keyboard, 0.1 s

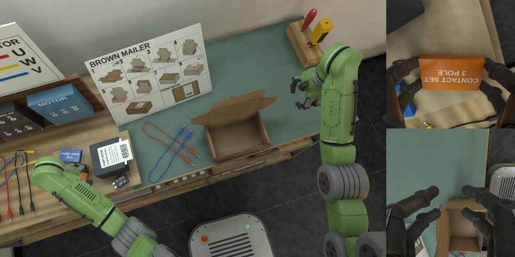R 364 872 399, -2 100 8, 26 9 -96, 30, tips 18 -23 147, 18 23 147, -18 23 146, -18 -23 146. L -426 1049 128, -6 100 1, -18 0 -98, 81, tips 18 50 147, 18 -47 147, -18 -47 147, -18 49 146. Base. Camera 1092, 0 95 31, 100 0 0

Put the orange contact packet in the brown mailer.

L> r19 x15
